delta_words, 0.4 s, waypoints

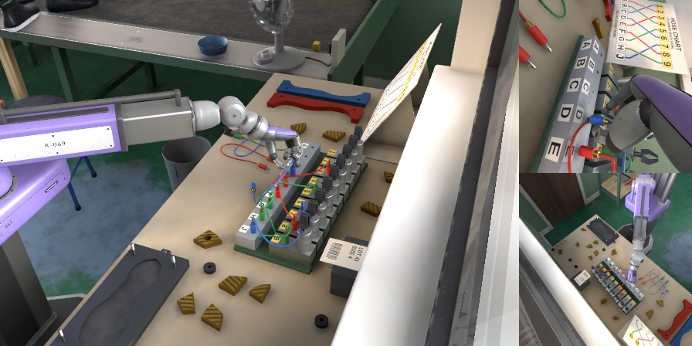R 47 883 1172, 36 84 -42, 77 -1 64, 8, tips 15 29 122, 15 67 123, 7 36 86, -8 31 78, -18 32 69. Base. Camera 962, -3 61 79, 100 4 0

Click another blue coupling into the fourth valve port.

R up 8 near 1 tipaway 6 ccw 1 tipleft 6 close 8t500508500i500497500m500500500r500500500l500501501 B500500500
